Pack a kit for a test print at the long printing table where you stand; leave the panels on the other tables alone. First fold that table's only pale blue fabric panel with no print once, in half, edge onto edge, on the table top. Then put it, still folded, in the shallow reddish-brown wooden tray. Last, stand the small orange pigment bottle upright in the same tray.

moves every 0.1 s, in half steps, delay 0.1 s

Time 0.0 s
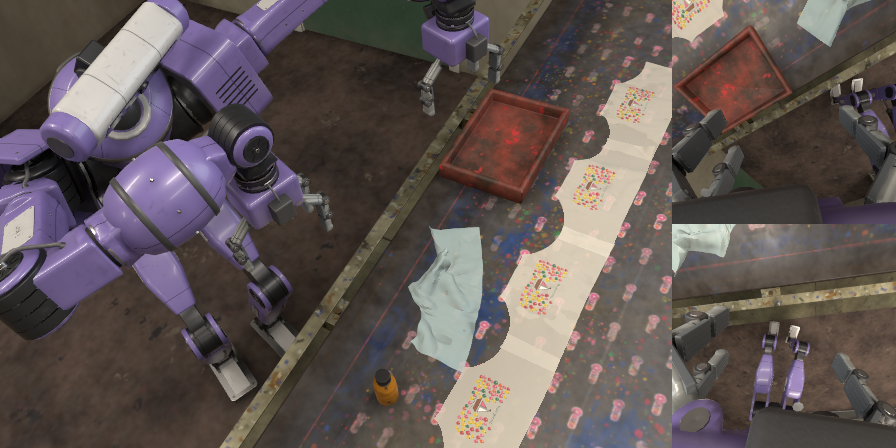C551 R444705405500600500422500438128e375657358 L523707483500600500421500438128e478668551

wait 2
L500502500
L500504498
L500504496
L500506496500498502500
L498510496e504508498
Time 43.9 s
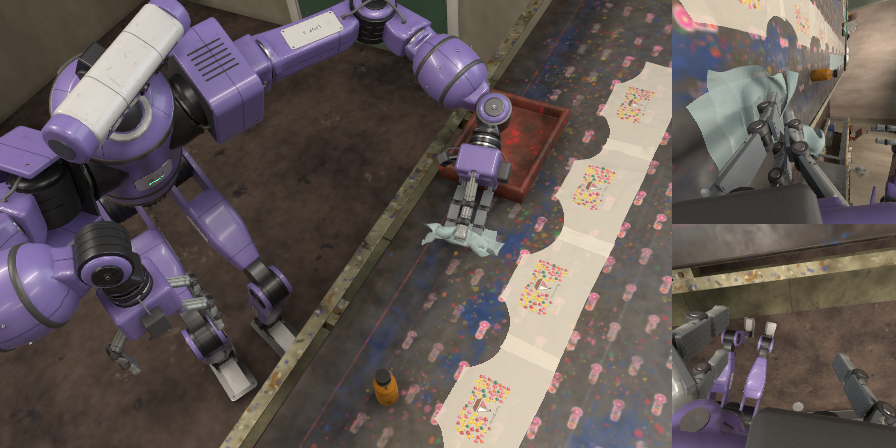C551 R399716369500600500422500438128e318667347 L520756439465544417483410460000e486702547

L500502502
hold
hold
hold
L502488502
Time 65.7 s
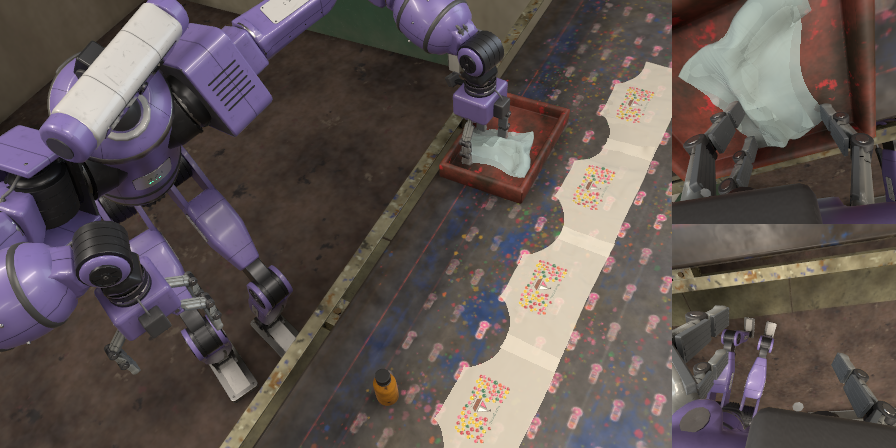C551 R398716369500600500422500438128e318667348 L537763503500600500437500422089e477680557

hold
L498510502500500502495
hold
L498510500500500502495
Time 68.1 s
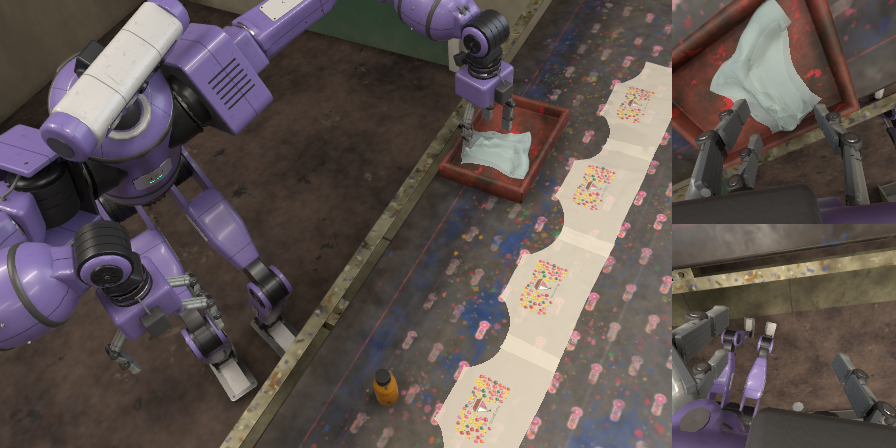C551 R399716369500600500422500438128e318667348 L539752502499600500422500437079e476679558

L512508495500532500500
L512510495500532500503
L510510495500532500500
L510510497500532500500
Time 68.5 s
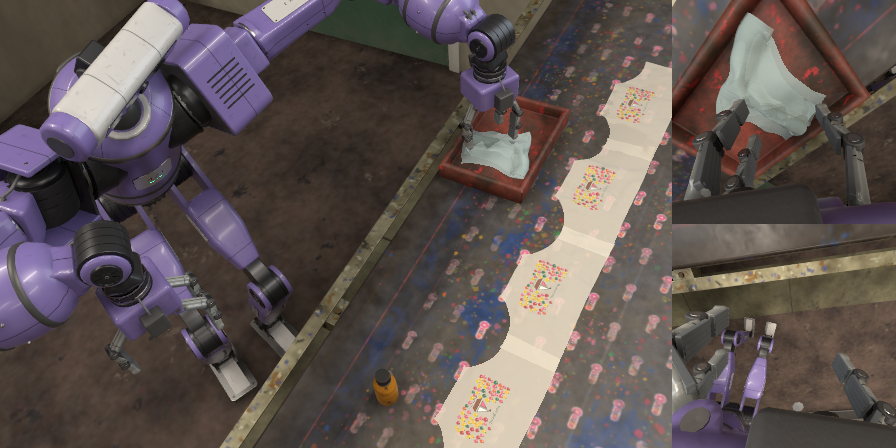C551 R399716369500600500422500438128e318667348 L541754501499600500409499459082e478679555

L512510497498532500500
L512514497498532500500
L510518497500524500500
L508524497500512500500e505488488
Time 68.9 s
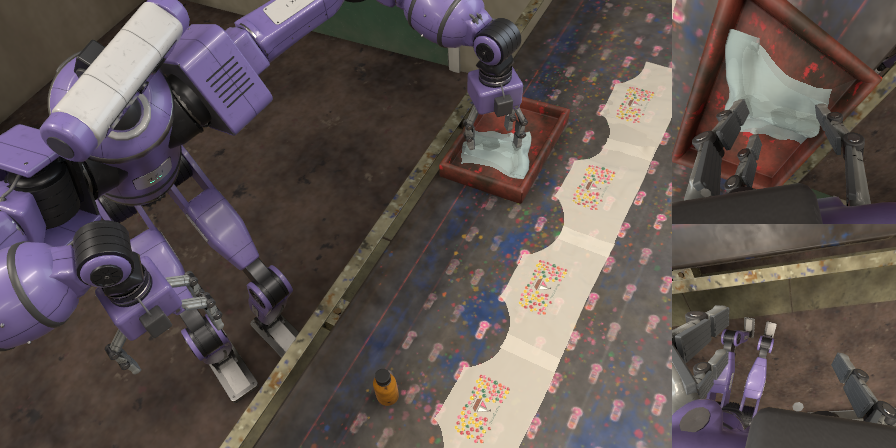C551 R399716369500600500422500438128e318667348 L543756500499600500402499482082e480679553

L506524499500504498500e505490490
L504522502e503496494
L502520500500500500500e503498494
L502518500500500500507e503500494
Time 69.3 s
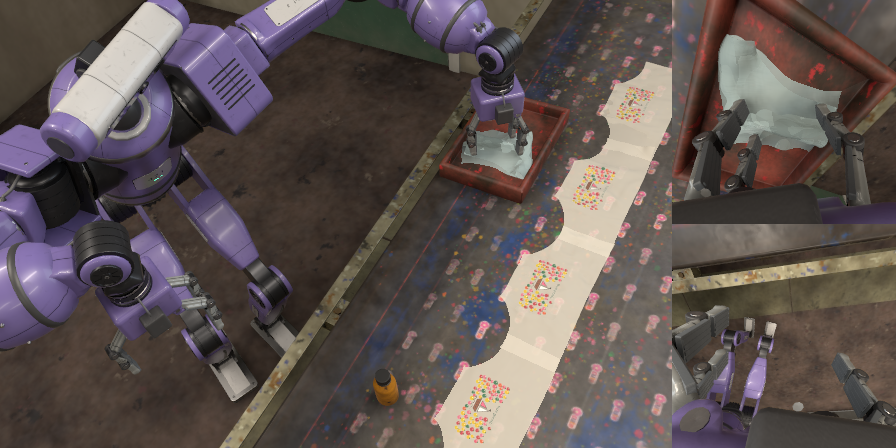C551 R399716369500600500422500438128e318667348 L545762500499600500401499486082e481677551

L500510500
L496508500500500500512
L494508501
L494510501500500502517
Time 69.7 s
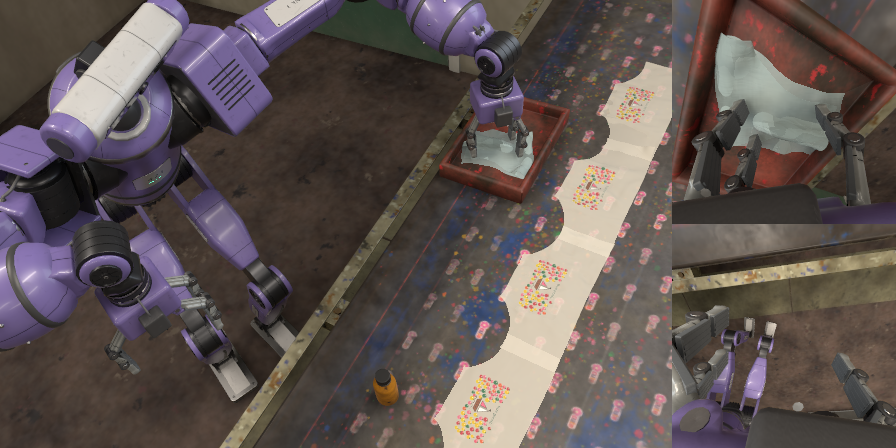C551 R398716369500600500422500438128e318667348 L545763500500600500401500486083e481678550

L494508501
L494504499500500502505
L494506499
L496504498500500500505
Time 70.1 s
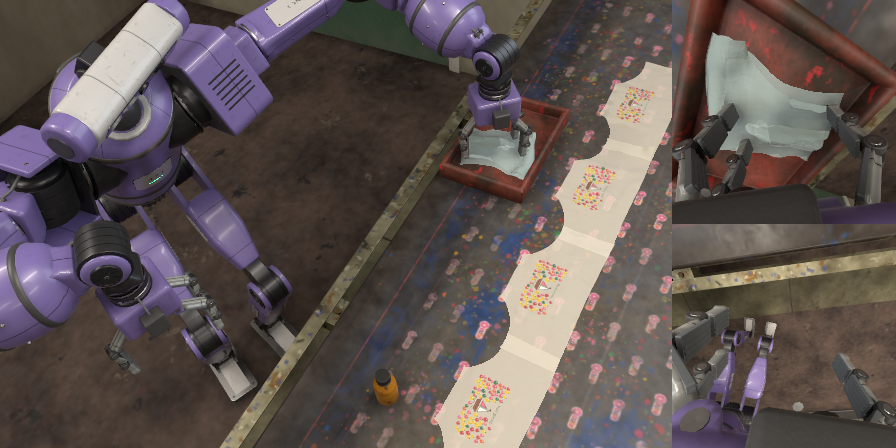C551 R399716369500600500422500438128e318667348 L543764500499600500401499486105e481678551

L494504501
L494504501
L496506500
hold
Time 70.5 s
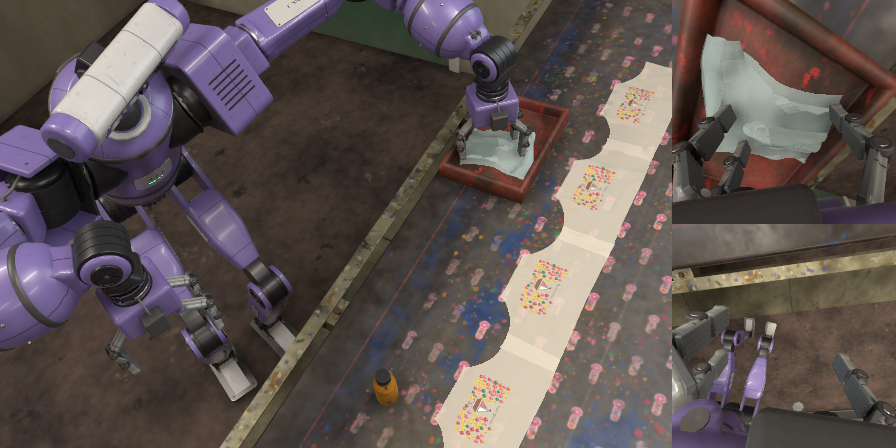C551 R399716369500600500422500438128e318667348 L542765499500600500401500486111e481678551

L498496500
L498486500500500502497
L500470500500500502490
L500454500
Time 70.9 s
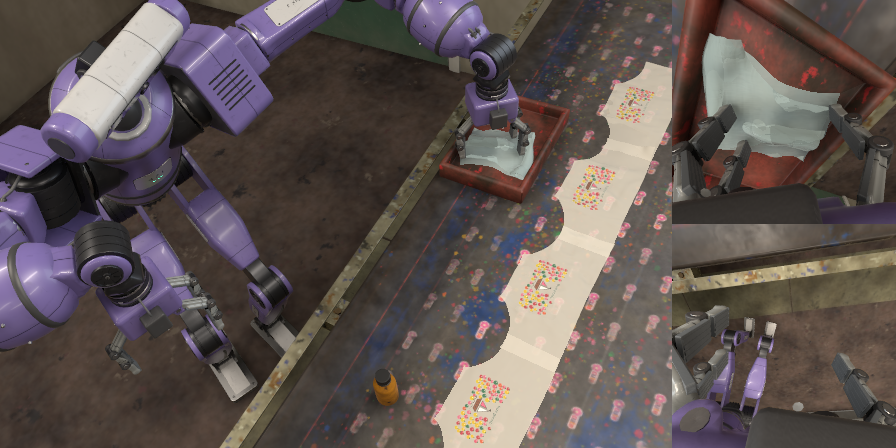C551 R399716369500600500422500438128e318667348 L542763499499600500401499486110e480678552

L502444500
L502442500
L500454500500500500510
L500472500
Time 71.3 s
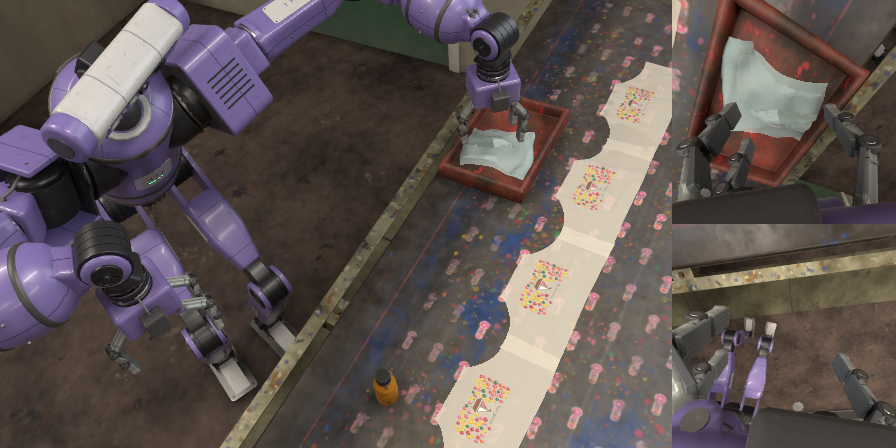C551 R399716369500600500422500438128e318667348 L542751499499600500401499486100e479679554

L500486500
hold
hold
hold
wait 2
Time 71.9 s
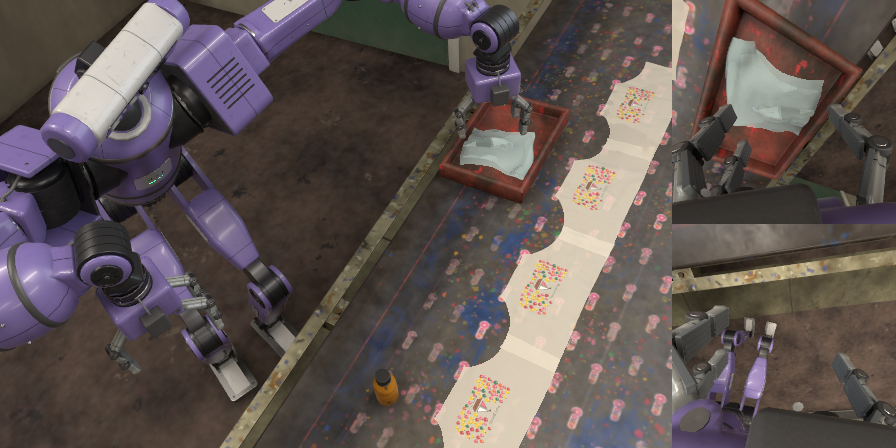C551 R399716369500600500422500438128e318667348 L542748500499600500401499486110e479679554

L505504510500500500460
L510510523500500498500
L515514535
L518516543500500498500e493500511
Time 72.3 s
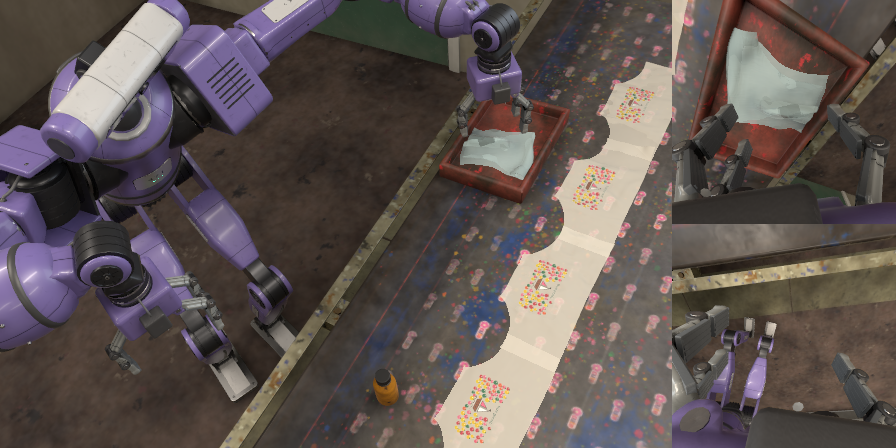C551 R399716369500600500422500438128e318667348 L544749503500600500401500486102e478680555

L520516544502500496500
L520516544
L518518543500500496500
L517520539500500496500
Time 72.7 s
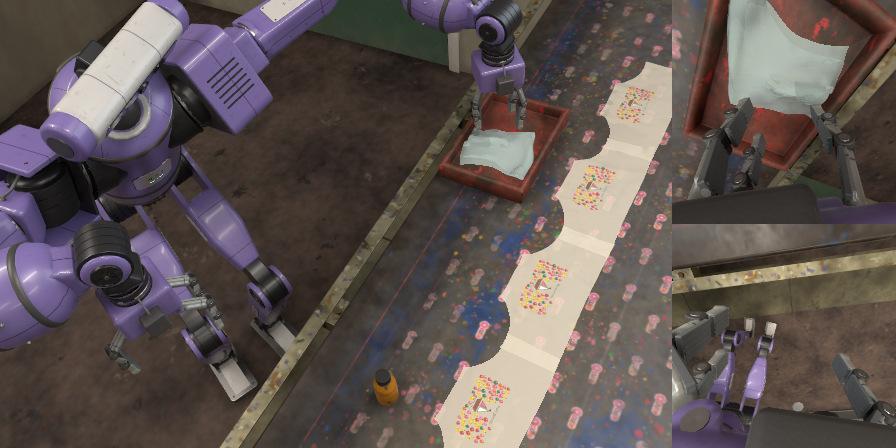C551 R399716369500600500422500438128e318667348 L548753513502600500401502486070e477680558

L512522525
L505524512
L500524502
L500524500
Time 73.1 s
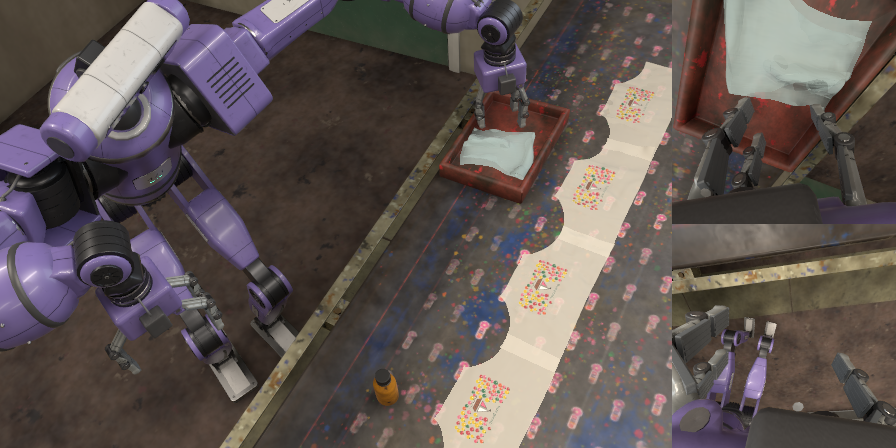C551 R399716369500600500422500438128e318667348 L550758517503600500401503486070e476682559

L500522498500500498500
L500520498
L504510496
L510506495
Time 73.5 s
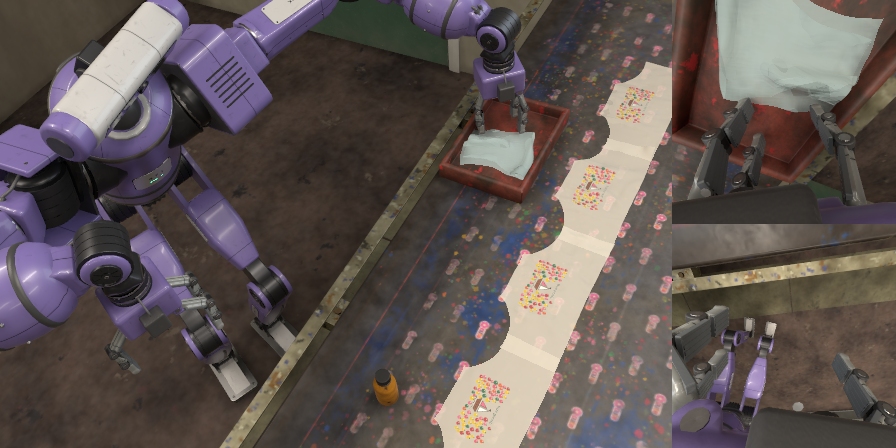C551 R398716369500600500422500438128e318667348 L550762517504600500401504486070e476682558

L513506493
L513506493
L514506495
L512504495
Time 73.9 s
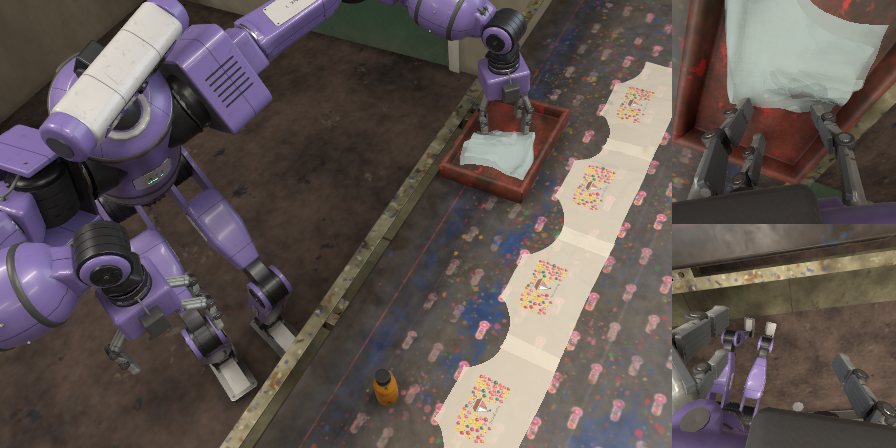C551 R398716369500600500422500438128e318667348 L552762516503600500401503486070e478681556

L510496497e505490492
L504484500
L500464500500494500500
L498446498500486504500
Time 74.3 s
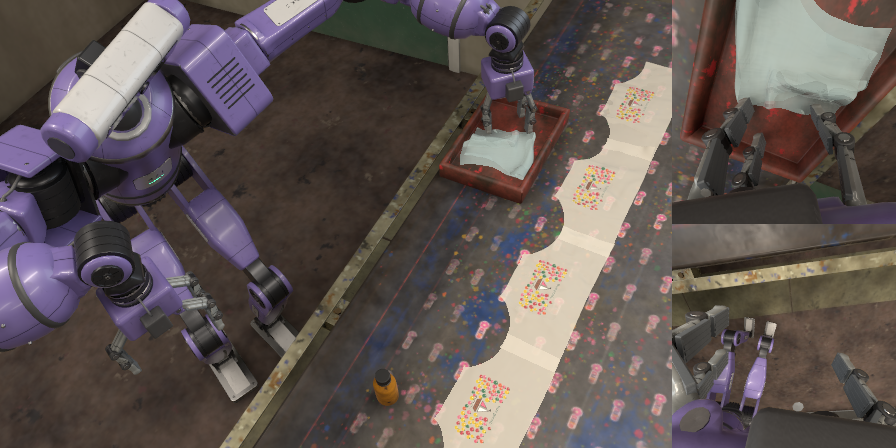C551 R399716369500600500422500438128e318667348 L553759515503600500401503485070e479680554

L497436492499478506500
L497432486499472506500
L492438481500470504500
L490446477500468502500
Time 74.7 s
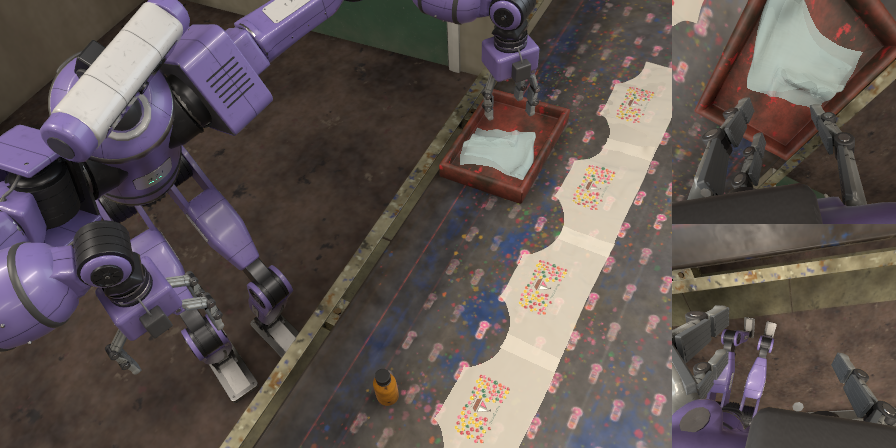C551 R399716369500600500422500438128e318667348 L553745513500600500405500468070e479679554

L490452477500470500500
L490458479500474500500
L493470483500482500500
L497480488500488502500
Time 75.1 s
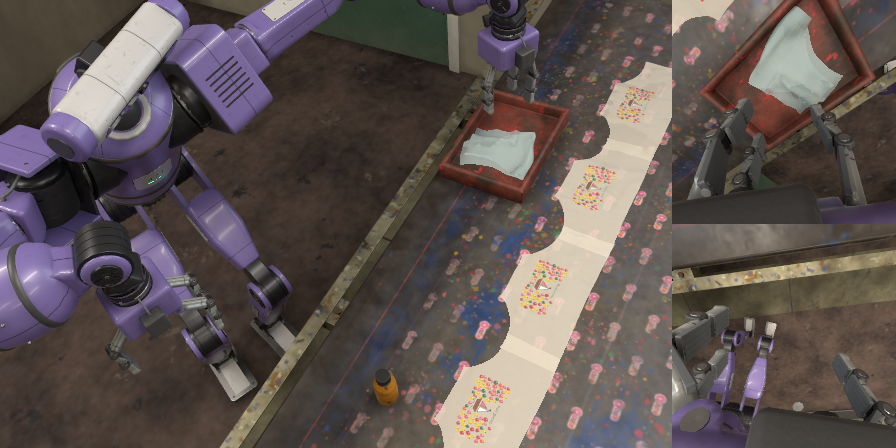C551 R399716369500600500422500438128e318667348 L550735508500600500414500448070e479679554

L498490496
hold
hold
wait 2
L500502498
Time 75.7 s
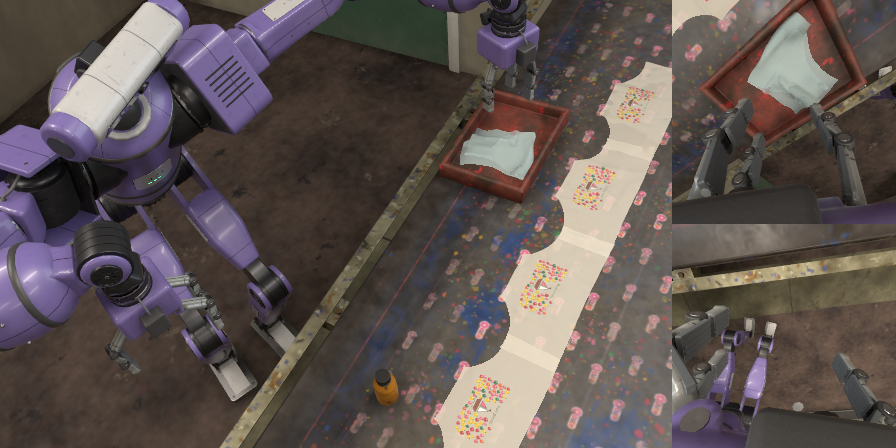C551 R399716369500600500422500438128e318667348 L550733507499600500416499445070e480678553

L502502498498498498500
L502502496496496498500
L499502494496496500500
L499504492494496501500
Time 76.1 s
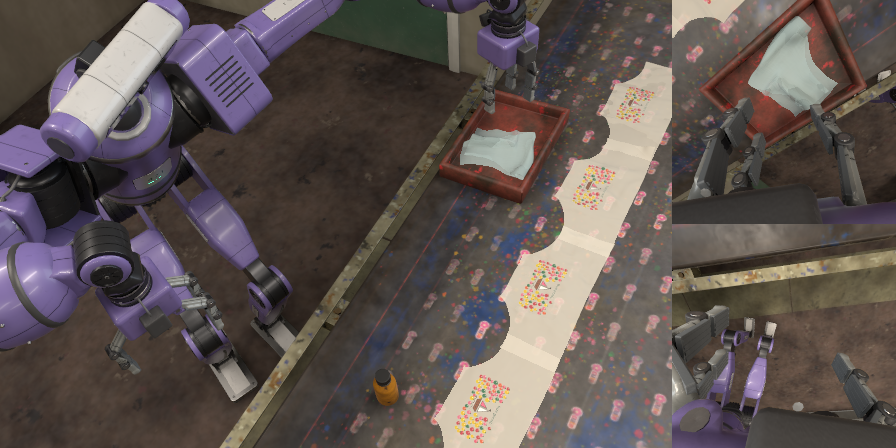C551 R399716369500600500422500438128e318667348 L550734507500600498417499444070e480679553

L501504490492494501500
L501504490492492501500e500516504
L501506486490492501500e499522506
L498508482488490501500e502522504
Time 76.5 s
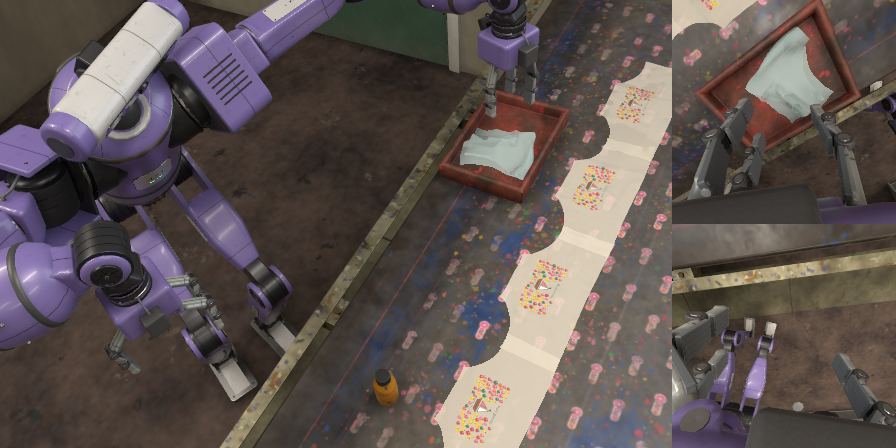C551 R399716369500600500422500438128e318667348 L550734504500600492420495440070e480680554

L498510482488490503500e500522504
L498510478488490503500e502522502
L498512476486488503500e500526504
L498514472486488505500e500530502
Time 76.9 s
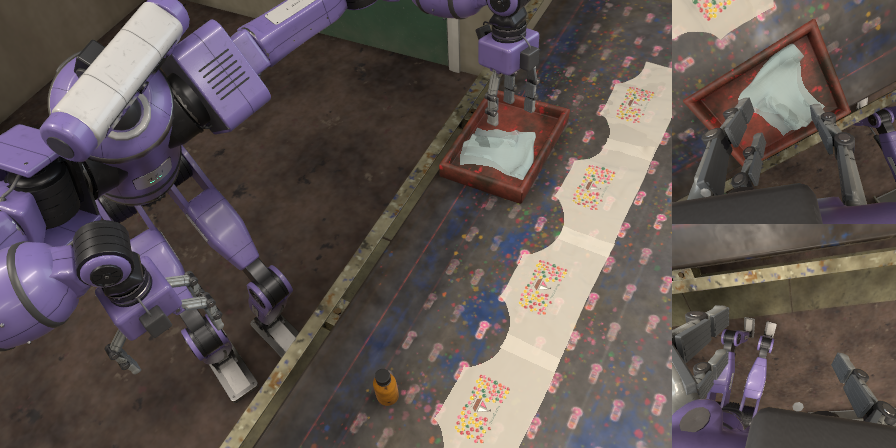C551 R399716369500600500422500438128e318667348 L550736500499599484425489435070e480685555

L497514470487488507500e506530496
L495514466487488507500e509534493
L493516462485490509500e507536493
Re502500500 L492516456485490509500e509534489
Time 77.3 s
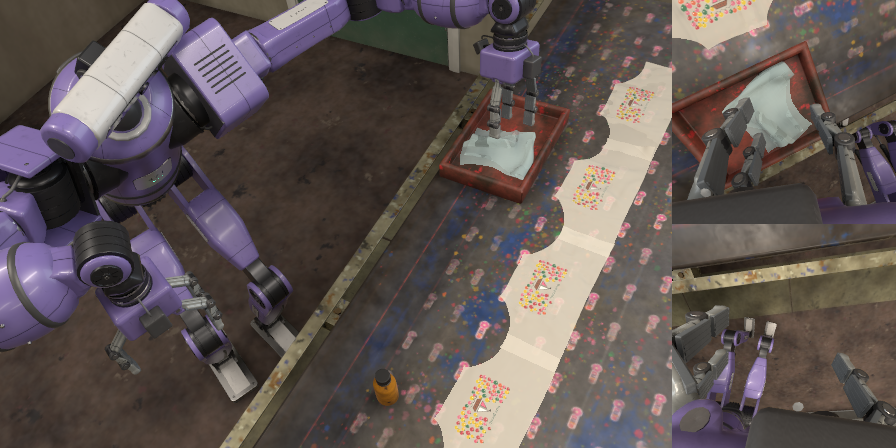C551 R399715369500600500422500438128e318667348 L549740493496596473433477430070e481692554

L492518453487490511500e509538485
L491514447485490513500e514538479
L489514441485490513500e514540477
L486512435487492513500e512538475
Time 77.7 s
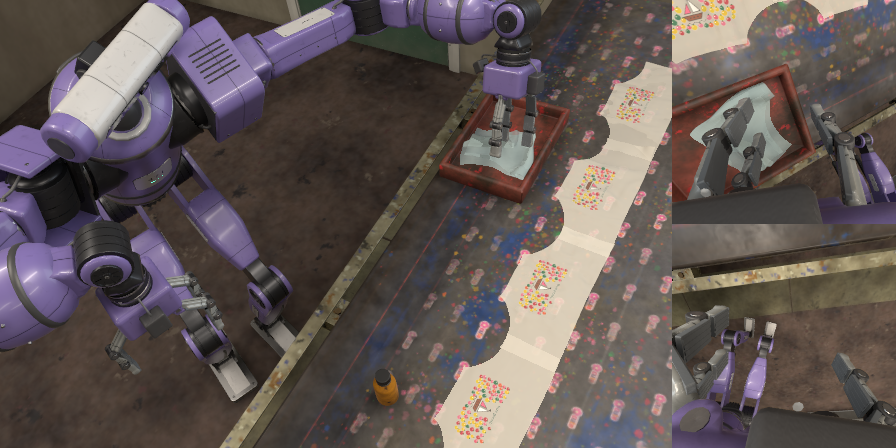C551 R399716369500600500422500438128e318667347 L547744481489592462441463428070e483700551

L484510429487494515500e515534469
L481506423487494517500e517538462
L481504419487494517500e517536460
L479498413487496515500e518532456
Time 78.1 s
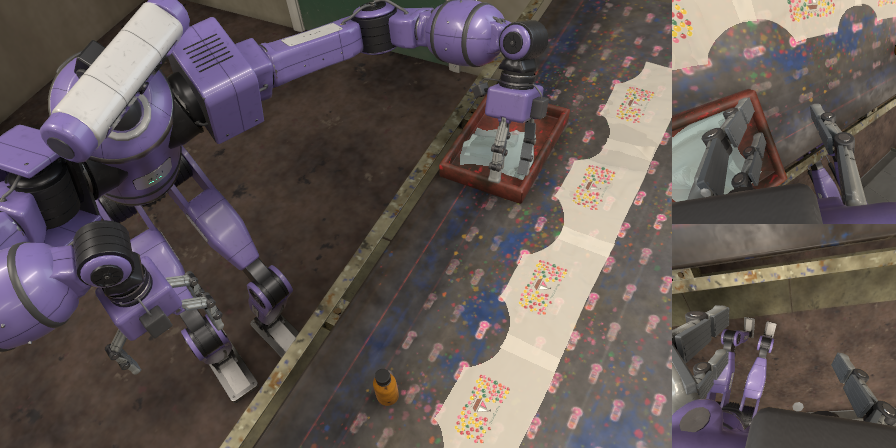C551 R399716369500600500422500438128e318667347 L544746465481586453450450429070e487708543

L474492410487498515500e518530452
L472486406489500515500e520524446
L470482402489502515500
L466478401491502515500
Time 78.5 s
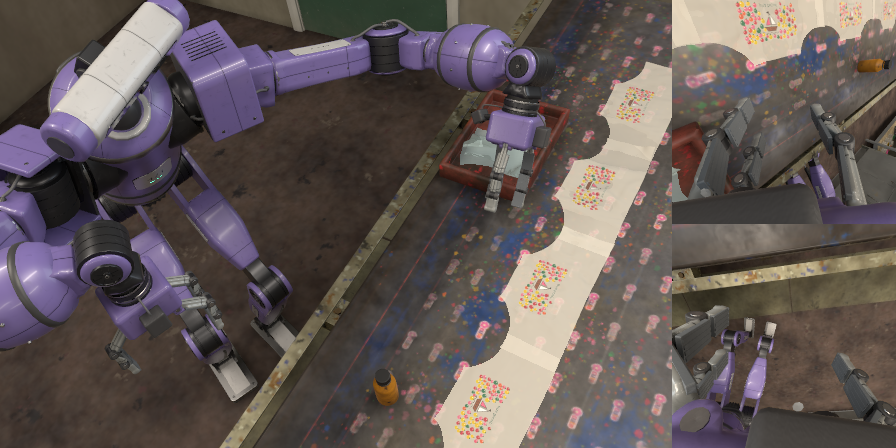C551 R399716369500600500422500438128e318667347 L538743445471579446457439434070e492714532

L462472401493502515500
L458472401495504514500
L454476402497506512500e516502432
L448482402501510508500e516494430
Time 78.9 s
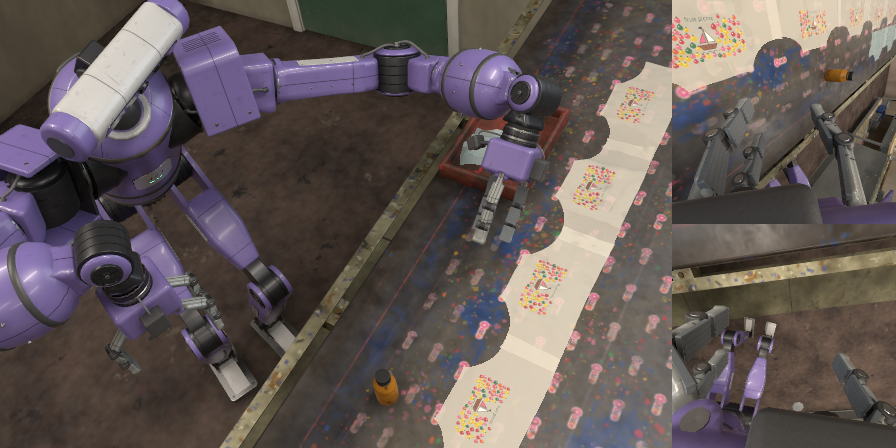C551 R399716369500600500422500438128e318667347 L529738422461573444463432437070e496716517

L442488405504512506500e514492427
L436494407508512505500e510492423
L432502411510514501500e508488423
L429508418514514497500e504484425
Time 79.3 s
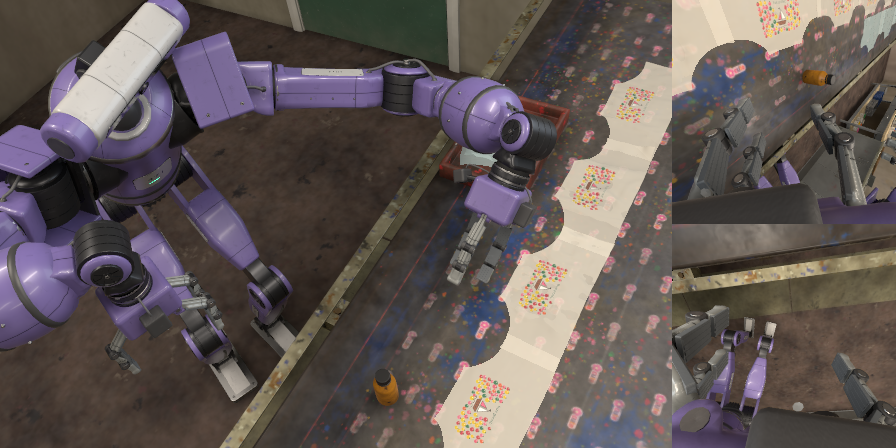C551 R399716369500600500422500438128e318667347 L516736401453574452460433437070e499715500

L429508424515514493500e502478424
L430506430515516491500e500472424
L432506435515516487500e498466426
L439502441515514485500e494464430
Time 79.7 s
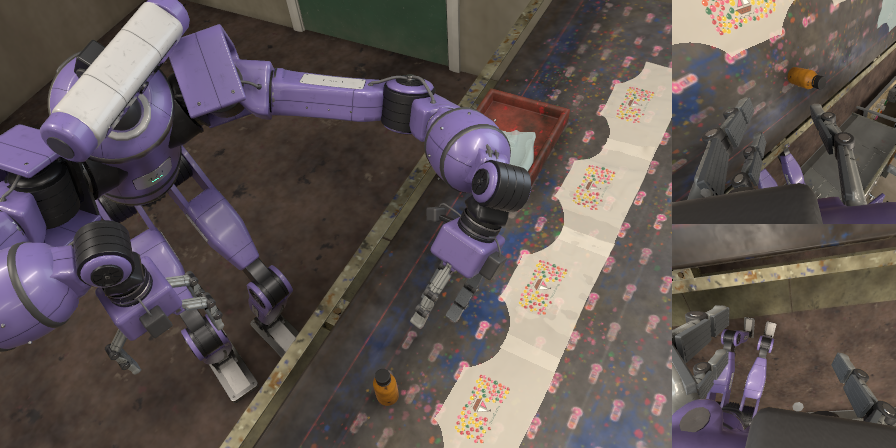C551 R399716369500600500422500438128e318667347 L500738384452582467449444435070e500710483

L443498449515512483500e490464435
L448496456515510483500e489460439
L452492460512510481500e487456443
L461492465512510479500e485454447
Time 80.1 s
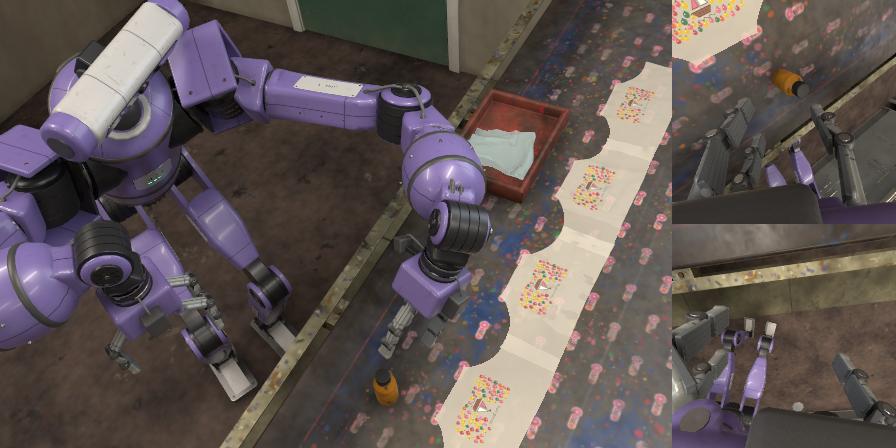C551 R399716369500600500422500438128e318667347 L488737373461590481436459435070e498701467

L467490471510508479500e484456455
L472490476508506481500e485458459
L476488480508506481500e485456463
L482488481508504481500e483458465
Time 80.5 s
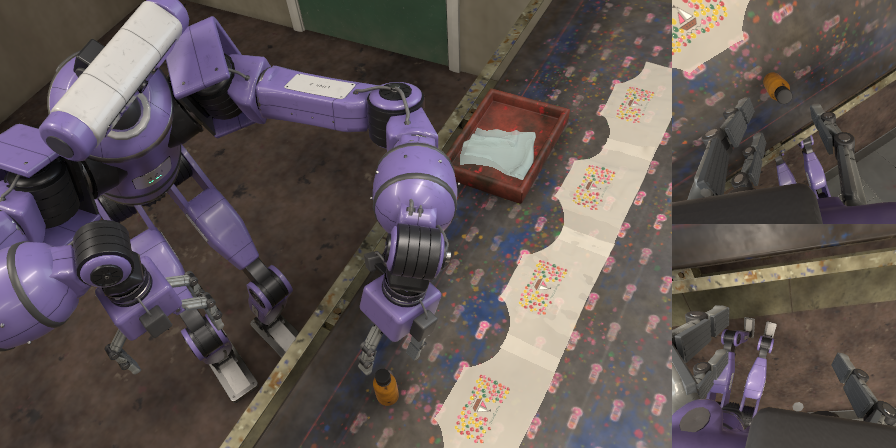C551 R399716369500600500422500438128e318667348 L481735367475596491427475436070e495692457

L487486483506504481500e484462471
L489484487504504482500e484460473
L491488491505502484500e486470479
Re498494502 L495486490505502486500e484470481
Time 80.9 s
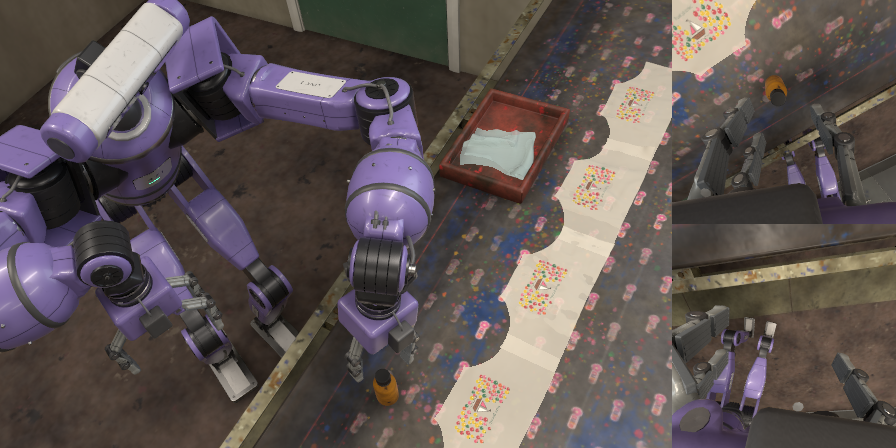C551 R399716369500600500422500438128e318667347 L478732364489599497423489438070e491683450

L498492494505502488500e487474483
L498488494501500490500e491476493
L498494498501500492500e493484493
L500494496501500494500
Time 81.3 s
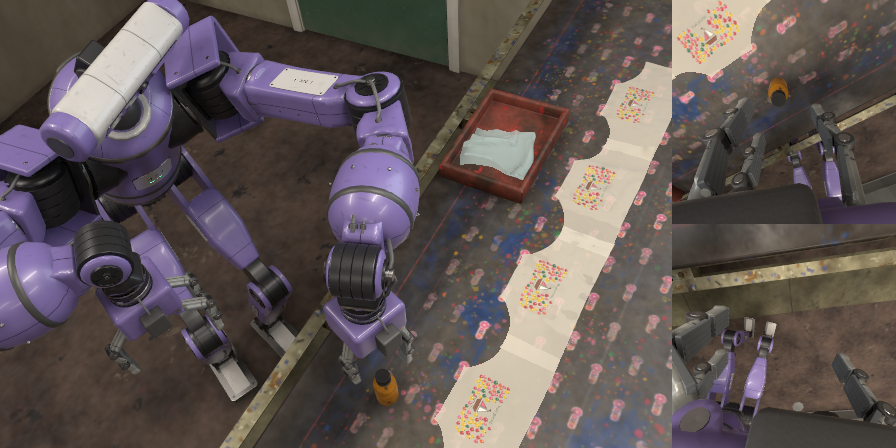C551 R399716369500600500422500438128e318666348 L477730362498600499422498438070e488677446

hold
L500498500500500498500
hold
L500500500
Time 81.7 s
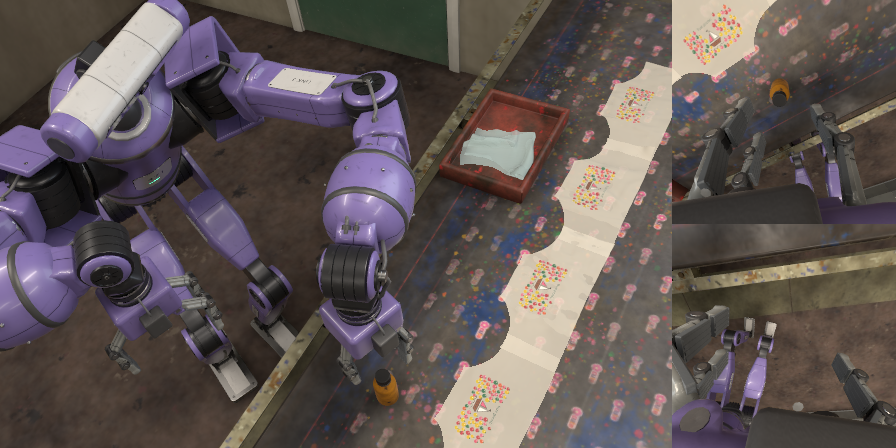C551 R399716369500600500422500438128e318666348 L477729362500600500422500438070e487675445

hold
hold
L500510500
L500526502
L500552502
